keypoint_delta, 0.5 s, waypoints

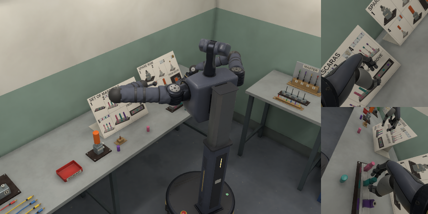R 155 1395 2082, -5 100 -1, -93 -6 -37, 26, tips 15 26 124, 24 67 125, 6 68 126, -10 40 66, -21 39 59. L -150 1324 1889, 1 100 0, 45 0 -89, 31, tips 15 -24 125, 24 -70 125, 7 -70 125, -10 -41 66, -22 -39 60. Base. Camera 1494, 0 59 81, 100 0 0

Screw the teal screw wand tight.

R493499501477498531540501466t500500500i500501500m500500500r500500500l500500499 L500500500t499500500i500500500m500500500r500500499l500500500 B500500500
